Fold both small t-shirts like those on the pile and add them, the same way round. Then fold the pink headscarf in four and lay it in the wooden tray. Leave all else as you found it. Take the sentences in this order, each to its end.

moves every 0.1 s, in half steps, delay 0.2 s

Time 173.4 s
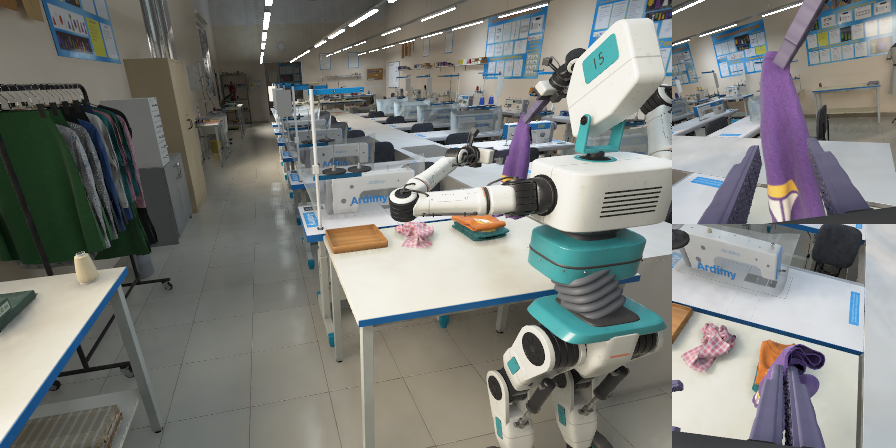C522 R683551617479576561594499533004e764533566 L653574598580507560560501420052e547593508

hold
hold
hold
R506504499497512501500 L504502498500502500500
R514508497496522502500 L509506494500502500497
R514508497496524502500 L510508492500502500500
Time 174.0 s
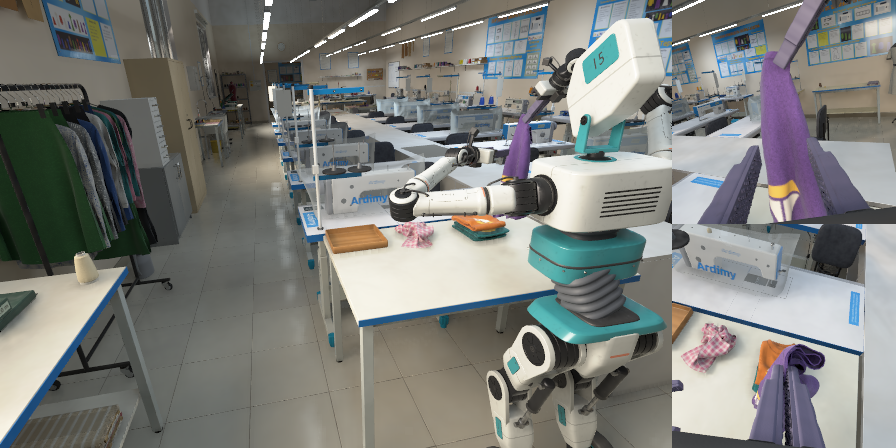C522 R683551617479576561594499533004e764533566 L653574598580507560560501420052e547593508

R515506495494524501500 L512506493500504500500
R515508495494524501500e487486491 L512506493
R514508497496524502500e488486490 L510506492498502499500
R515506495496524502500 L510506492500504500500
R515508495494524501500 L512508493500504500500
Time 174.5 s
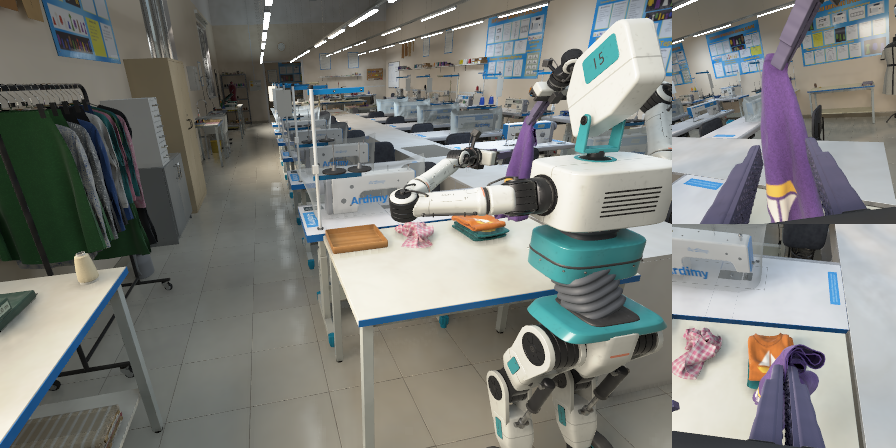C522 R687553617491579561599502512004e761530564 L656576596581507558558500419049e548594509

R514510497494524501500 L512506493
R515508495494526501500 L512506493500502500500
R513506494496526502500e484486487 L512506493500504500500
R513508494497524501500e487480480 L509508494500504500500
R513508494494524501500e487486487 L509506494
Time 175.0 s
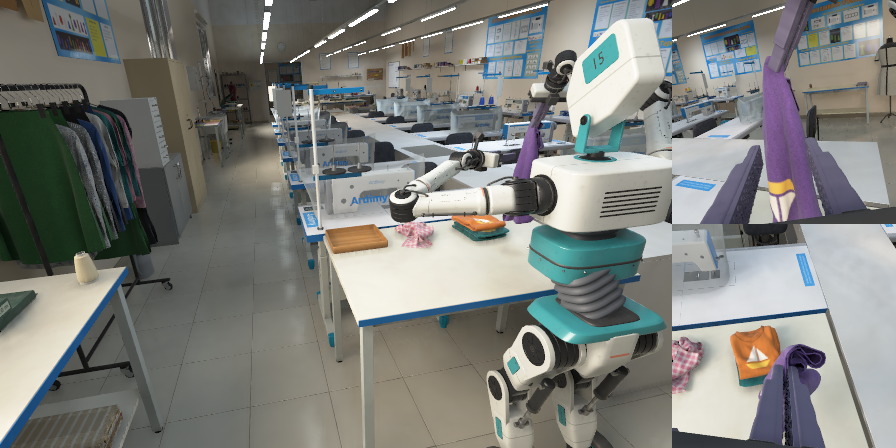C522 R690555616503581558599504491004e757528563 L658578594583507556556500417049e548594510

R513508494494524501500e486492493 L512506493500502500497
R515508495496524502500e486490488 L512506493500504500497
R513508494496524502500e487486484 L510508492500504500500
R513506494494524501500e484488487 L510506492
R513508494494524501500 L510506492500504500500
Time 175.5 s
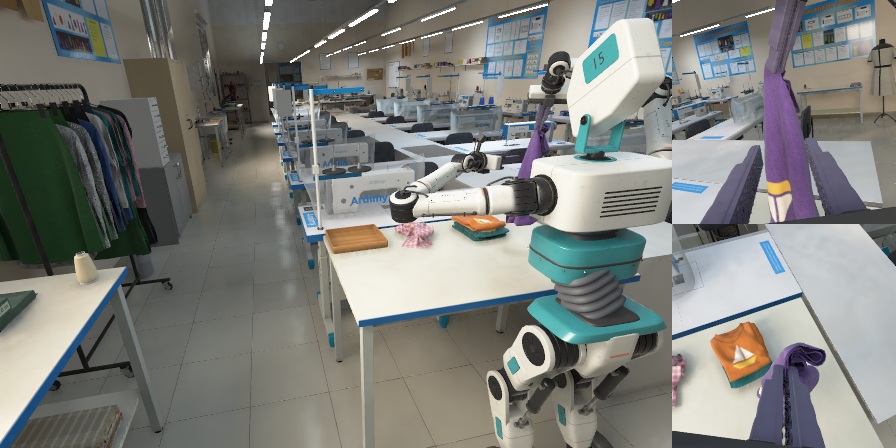C522 R695558614515584552594504465004e753524559 L662580593584507553553500415049e548595511

R513508494494524501500 L512506493
R513508494494524501500e486494493 L511508495500502500500
R514508493496524502500e485488486 L512506493500502500500
R513508492496524502500e485492490 L510506492500504500500
R513508494496524502500 L510506492500504500500
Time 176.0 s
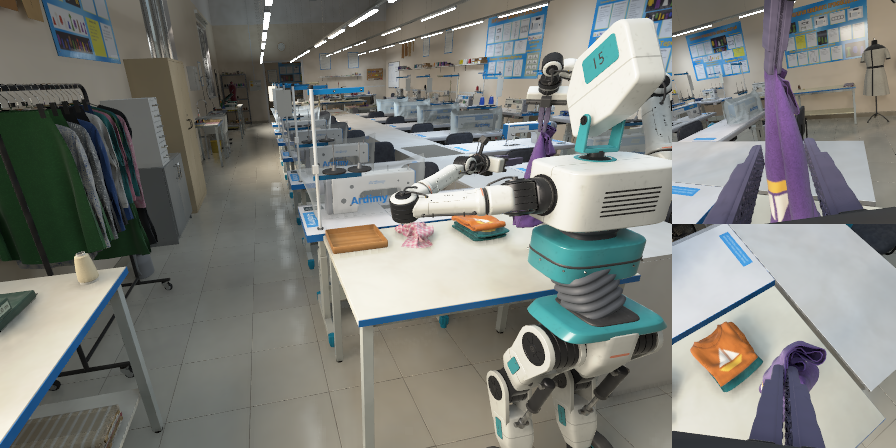C522 R698560613525587543583503445004e749522558 L665582591586507551551500414046e549596512

R512508496494524501500 L511506495
R512508493494524501500 L512506493500502500500
R513506492496524499500 L510506492500504500500
R513508492496524499500e486496496 L510508492
R512508493496522502500e486492488 L509506494500502500500
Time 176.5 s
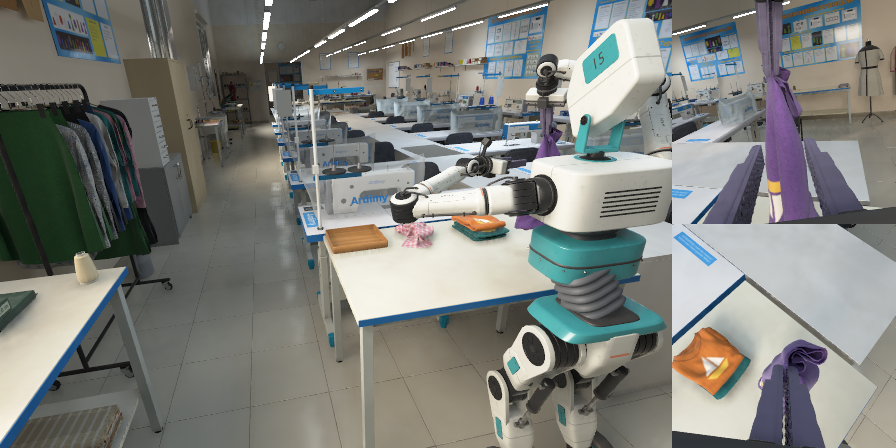C522 R702562611532589532568502427004e745521557 L667583589587507549549500413046e549597514

R507504497499514502500e492494490 L506504494500502500500
hold
R500500500
hold
hold
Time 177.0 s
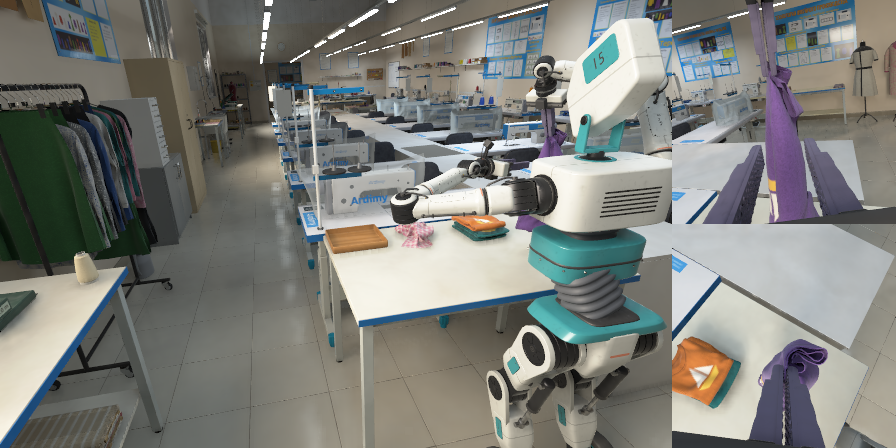C522 R704563610536590525556500417004e743520556 L669585587588507547547500412046e550598515

hold
hold
hold
hold
hold
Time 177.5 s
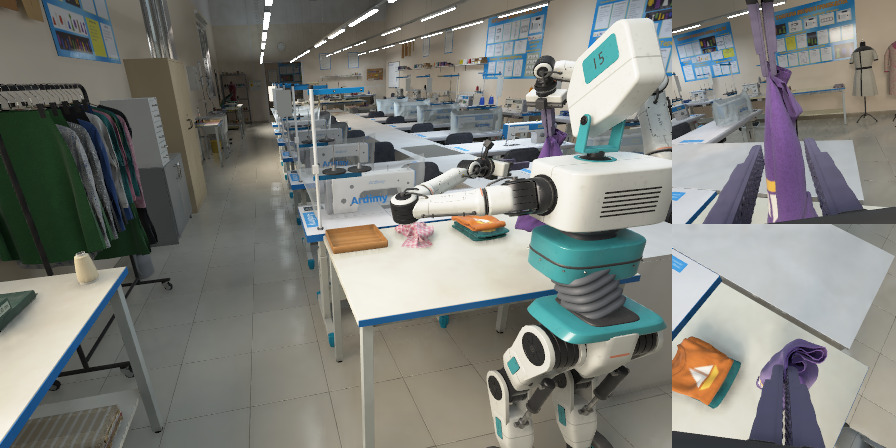C522 R704563610536590525557500418004e743520555 L669585587588507547547500412046e550598515

hold
hold
hold
hold
hold
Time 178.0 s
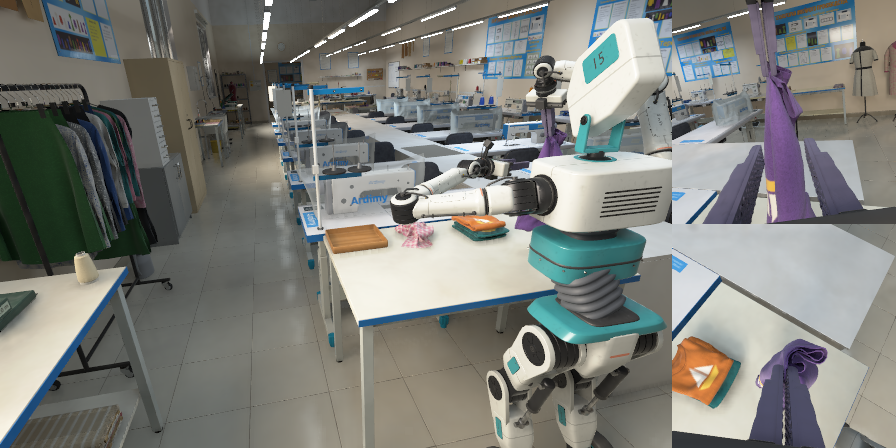C522 R704563610536590525557500418004e743520555 L669585587588507547547500412046e550598515

hold
hold
hold
L520496506494502498496
L540494512491504496494
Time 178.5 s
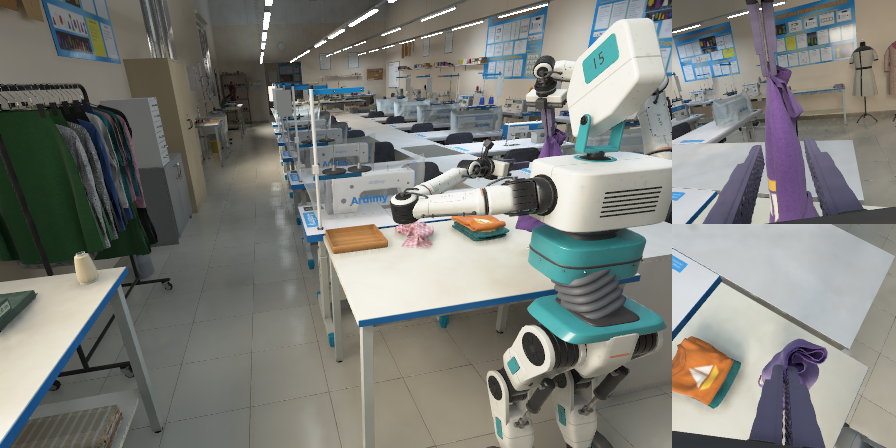C522 R704563610536590525557500418004e743520556 L669585587588507547547500412046e550598515

L548494515491506496500e524498559
L546494514489504495500
L544494513489504495496
L544494513489504495496
L546494514491504496500
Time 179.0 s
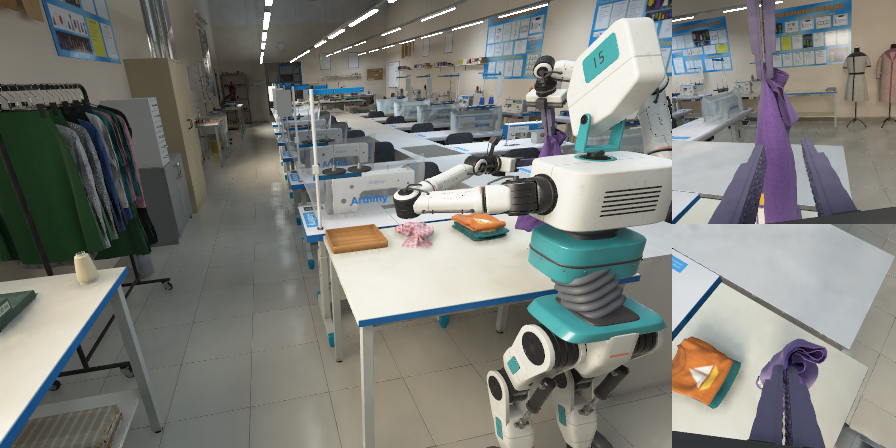C522 R704563610536590525557500418004e743520556 L678583590590507543544493410040e554598527

R500500500499500502500 L546492514492504494500
L544492513490504493500
L540494512491504496500
L524496507494502498500
L508500503498500499497
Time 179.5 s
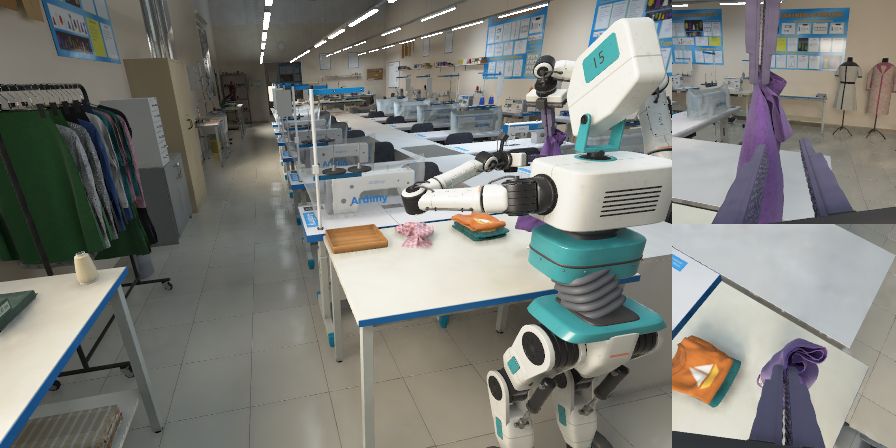C522 R704563610536590525557500418004e743520556 L691582594592507539539482410036e564600541

L500500500500500500497
L498500499500500500497
hold
hold
hold
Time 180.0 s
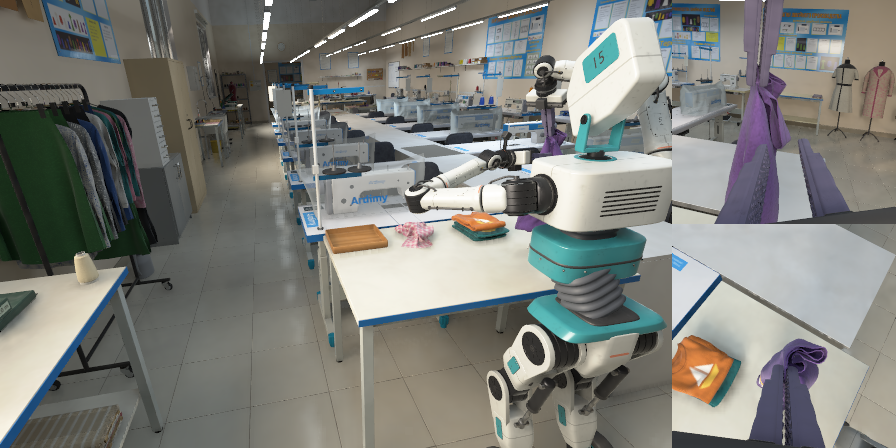C522 R704563610535590525557500418004e743520556 L695581595593507537538478410033e566601544

hold
L512500508e507492512
L526502515e522500524
L532502516e526506526
L529502514
L529502514
L530502513
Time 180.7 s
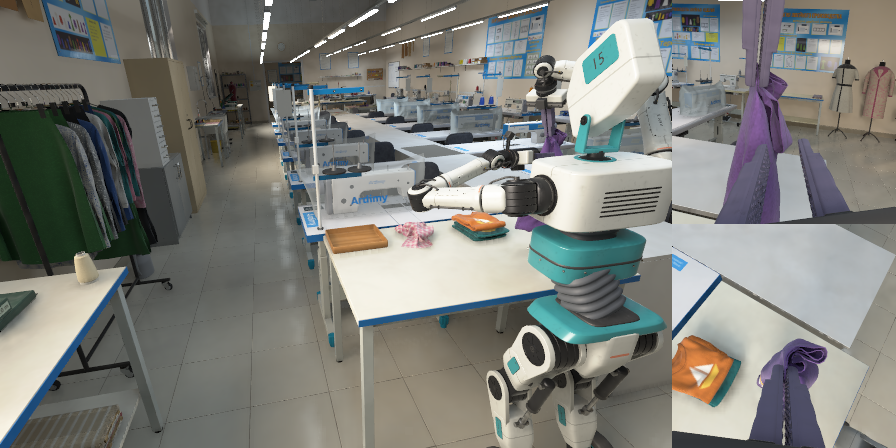C522 R704563610535590525557500418004e743521556 L700581597593507537537478410033e570601548

L530502513
L530502513
L530504513
L528504511
L517502507
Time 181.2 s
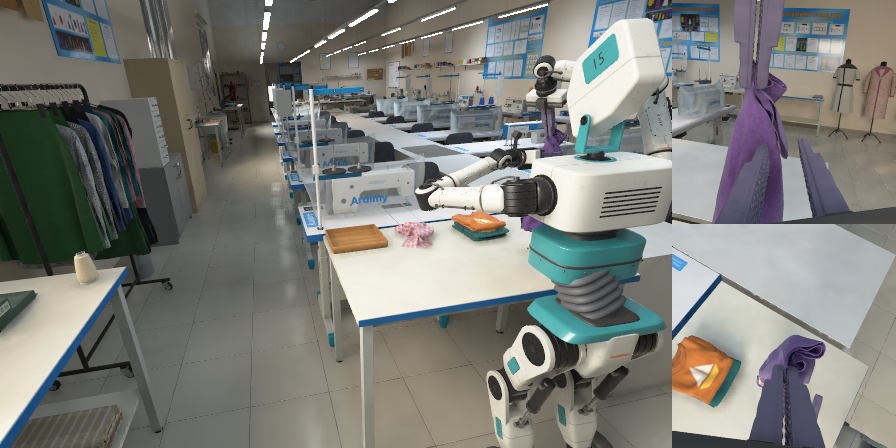C522 R704563610535590525557500418004e743521556 L707582601593507537537478410033e578603554

hold
hold
hold
hold
hold
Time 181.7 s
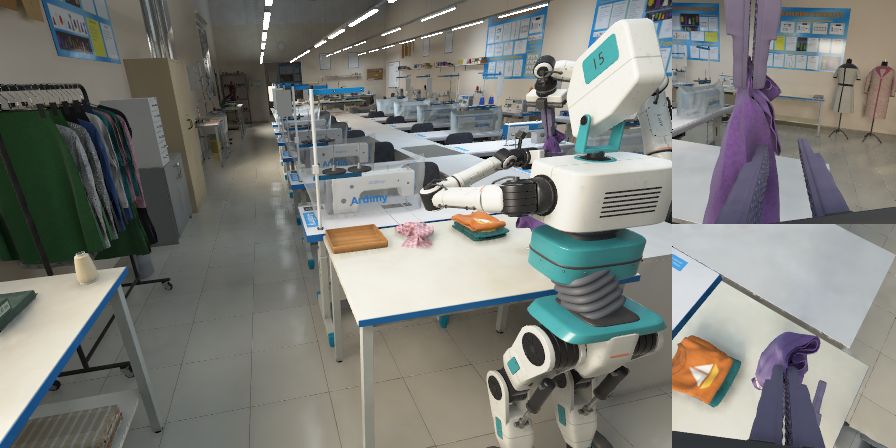C522 R704563610535590525557500418004e743521556 L712582602593507537538478410033e582604556

hold
hold
hold
hold
hold
